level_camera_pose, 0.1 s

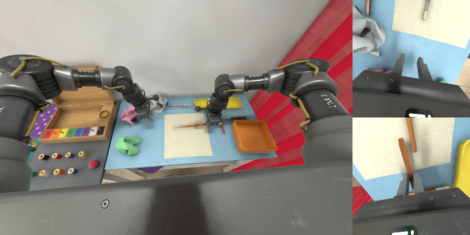R 195 625 360, 0 100 0, -6 0 100, 13. L -149 586 381, 22 97 1, 6 0 -100, 33. Base. Head -5 57. Camera 688, 0 84 54, 100 0 0
R549656340500600500494500600013 L463647345522597501506500400033 B500500500 E500500

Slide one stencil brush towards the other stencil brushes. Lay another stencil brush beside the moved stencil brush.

R539657340500600500494500600009 E501500
